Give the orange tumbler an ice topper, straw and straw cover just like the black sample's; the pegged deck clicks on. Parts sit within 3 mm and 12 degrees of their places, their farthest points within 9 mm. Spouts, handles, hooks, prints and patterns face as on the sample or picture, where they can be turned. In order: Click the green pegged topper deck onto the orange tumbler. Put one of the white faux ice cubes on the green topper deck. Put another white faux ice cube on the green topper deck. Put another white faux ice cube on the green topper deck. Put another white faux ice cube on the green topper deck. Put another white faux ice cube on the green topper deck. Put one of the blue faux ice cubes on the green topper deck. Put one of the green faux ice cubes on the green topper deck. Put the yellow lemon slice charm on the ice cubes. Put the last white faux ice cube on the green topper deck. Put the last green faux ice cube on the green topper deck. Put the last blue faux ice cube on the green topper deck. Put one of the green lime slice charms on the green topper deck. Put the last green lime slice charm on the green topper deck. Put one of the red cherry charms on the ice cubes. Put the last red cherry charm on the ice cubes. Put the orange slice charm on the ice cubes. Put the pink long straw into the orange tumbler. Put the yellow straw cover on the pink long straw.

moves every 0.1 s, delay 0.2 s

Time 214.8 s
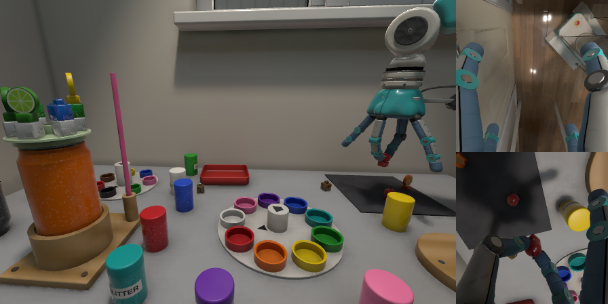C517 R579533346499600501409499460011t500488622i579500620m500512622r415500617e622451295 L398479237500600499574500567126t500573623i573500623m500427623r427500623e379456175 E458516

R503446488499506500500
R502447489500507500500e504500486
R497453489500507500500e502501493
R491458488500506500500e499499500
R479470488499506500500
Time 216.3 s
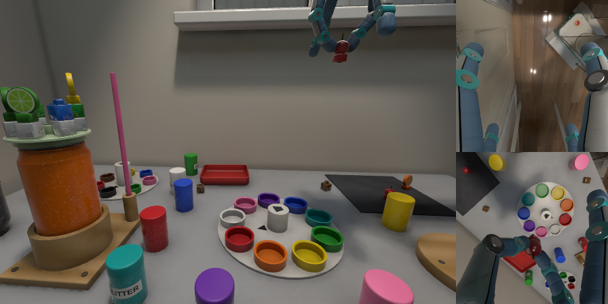C517 R537489326500600500400500495011t500488622i579500621m500512622r415500617e606456321 L398479237500600499574500567126t500573623i573500623m500427623r427500623e379456175 E458516

R448499487500507500500e443495523
R448499487500507501500e445492515
R448499486500506501500e447489509
R447499487500506501500e448486503
R448498487500507501500
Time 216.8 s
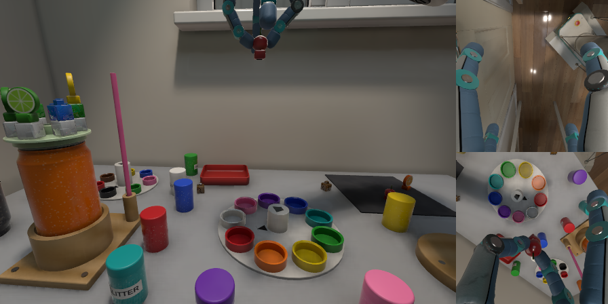C517 R507490320500600500400500508011t500488622i579500621m500512622r415500617e574458338 L398479237500600499574500567126t500573623i573500623m500427623r427500623e379456175 E458516

R448498487500506501500
R448499487499506501500
R448499487500506501500
R449498487500506500500
R449498487500506500500
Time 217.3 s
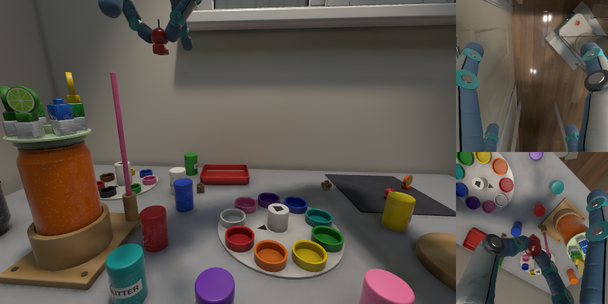C517 R478489313500600499402500520011t500488622i579500621m500512622r415500617e543454338 L398479237500600499574500567126t500573623i573500623m500427623r427500623e379456175 E458516

R449499488500507501500
R452501491500507501500
R456503497500506501500
R465508508500506501500
R475513517500505501500e483507490
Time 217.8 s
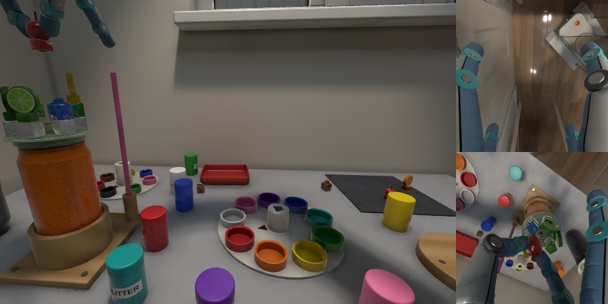C517 R449490307501600499405501532011t500488622i579500621m500512622r415500617e517454327 L398479237500600499574501567126t500573623i573500623m500427623r427500623e379456175 E458516

R485517520500504501500e491506496
R494518518501503500500e499510502
R498514511e500509503
R500508504
R501503500500500501500
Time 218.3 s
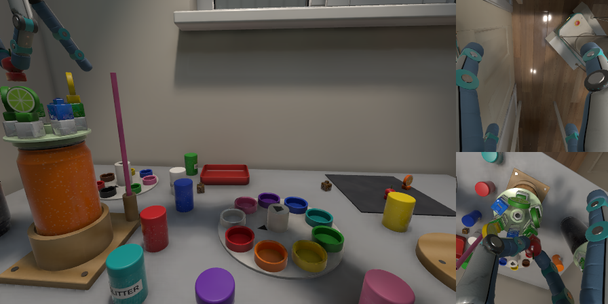C517 R437498315500600499408500540011t500488622i579500621m500512622r415500617e508458322 L398479237500600499574500567126t500573623i573500623m500427623r427500623e379456175 E458516

hold
hold
hold
R502500499499500499500
R503502500498499499500
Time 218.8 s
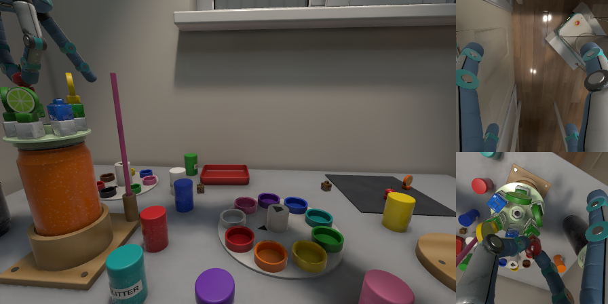C517 R436501316500600500408500540011t500488622i579500621m500512622r415500617e508459323 L398479237500600499574500567126t500573623i573500623m500427623r427500623e379456175 E458516

R502504500498499499500
R501504499
R500504499
R501505499
R501506499
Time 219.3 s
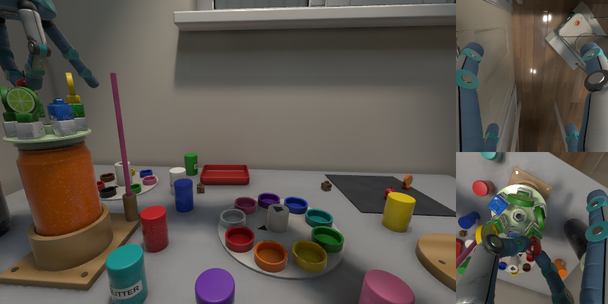C517 R437503316501600497408502540011t500488622i579500621m500513622r415500617e508460324 L398479237500600499574500567126t500573623i573500623m500427623r427500623e379456175 E458516

R501507500
R501508500
R501510500
R500512500
R500499500500500500500
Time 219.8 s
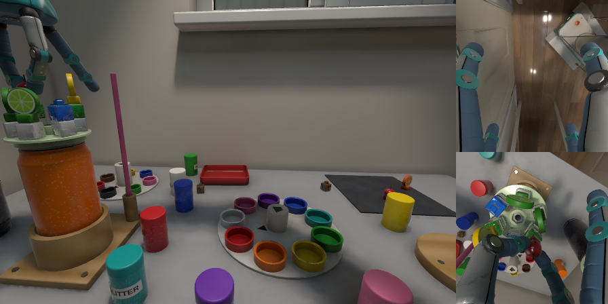C517 R437504316500600497408501540011t500488621i579500621m500513621r415500617e508461324 L398479237500600500574500567126t500573623i573500623m500427623r427500623e379456175 E458516

R501498500500500499500
hold
R501500499
hold
hold
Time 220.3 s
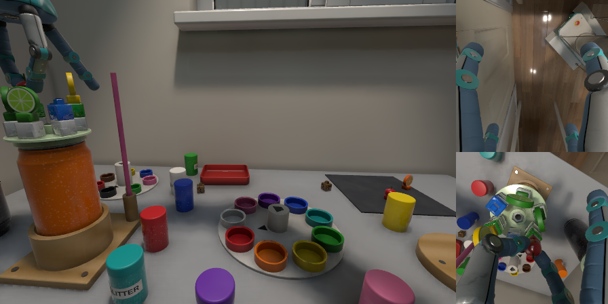C517 R437504316501600497408502540011t500488621i579500621m500512621r415500617e508461324 L398479237500600499574500567126t500573623i573500623m500427623r427500623e379456175 E458516

Rt500513493m500481489
R501499499t500503499m500495498
Rt500499500m500501500
Rt500498500m500502500
Rt500497500m500503500
hold
Rm500502500
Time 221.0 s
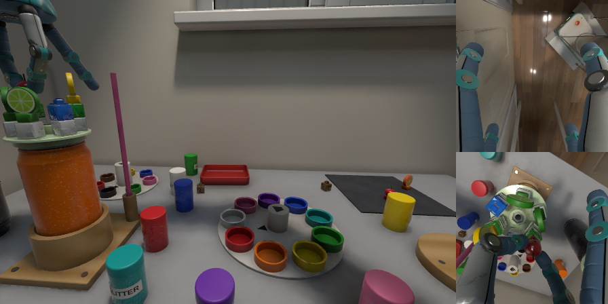C517 R437504316501600497408502540016t500485622i579500621m500515622r415500617e508461324 L398479237500600499574500567126t500573623i573500623m500427623r427500623e379456175 E458516

Ri502500499m500502500r499500499
R501496500t500498500i510500494m500503500r495500496
R501491500t500497501m500503501r492500494
R500485502t500497501i509500494m500503501r492500494
R499478506i505500496r493500494
R499474514500499500500t500498500i504500497
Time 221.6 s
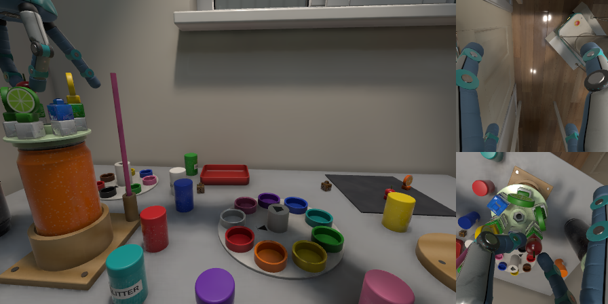C517 R437503316501600497408502540023t500482622i586500617m500518622r411500615e508461324 L398479237500600499574500567126t500573623i573500623m500427623r427500623e379456175 E458516

R502474522t500498500i504500497m500502500r497500497
R511479526500498500500
R523485525i503500497
R536491521501498500500i503500497
R546496516501498500500i503500497e547493527
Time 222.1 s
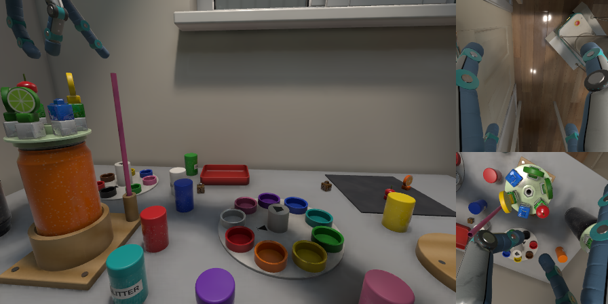C517 R438491325501600497407502538029t500479623i592500613m500521623r407500612e508456322 L398479237500600499574500567126t500573623i573500623m500427623r427500623e379456175 E458516

R552498513500498500500i503500497e554488524
R554498511500498500500
R554499511500498499500
R553499511500498499500
R552499511500498500500
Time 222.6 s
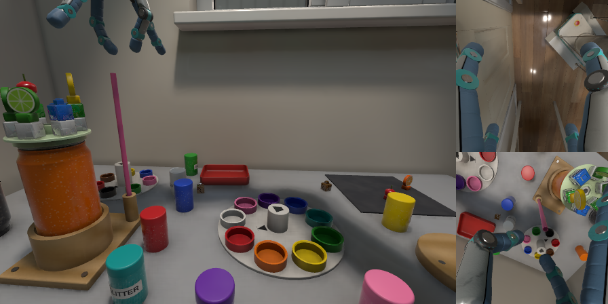C517 R463489335501600498406501534029t500479623i591500613m500522623r407500611e533452335 L398479237500600499574500567126t500573623i573500623m500427623r427500623e379456175 E458516

R553499511500498500500
R554498511500498499500e551500500
R553499512500498499500e549500496
R553499512500498500500e550501492
R553499511500498500500
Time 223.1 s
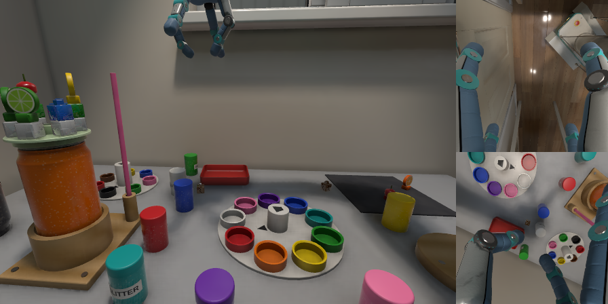C517 R492489341501600499405501531029t500479623i591500613m500522623r407500611e562454339 L398479237500600499574500567126t500573623i573500623m500427623r427500623e379456175 E458516

R553498511500498500500
R553499511500498499500
R552499511500498499500
R552499511500498500500
R551501511500498500500
